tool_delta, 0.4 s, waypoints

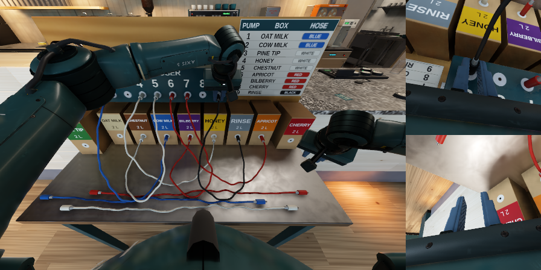R 365 352 293, 33 87 37, -76 1 64, 26. L 59 230 476, 1 85 52, -100 1 0, 14. Base. Head 0 41. Camera 1301, 0 66 75, 100 0 0

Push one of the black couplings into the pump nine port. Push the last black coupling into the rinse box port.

R500500500 L485501510500499500486 B500500500
